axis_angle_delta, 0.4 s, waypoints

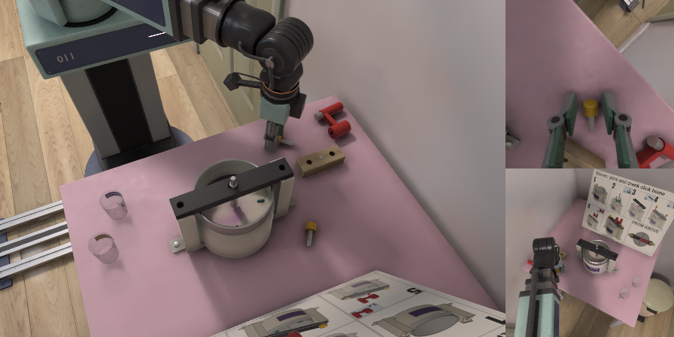R 463 270 841, 0 0 -100, -72 70 0, 32. Camera 892 12 1479, -49 24 -84, 41 91 3

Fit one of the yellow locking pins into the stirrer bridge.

position: 0.0 0.0 0.0; gripper: 0.0
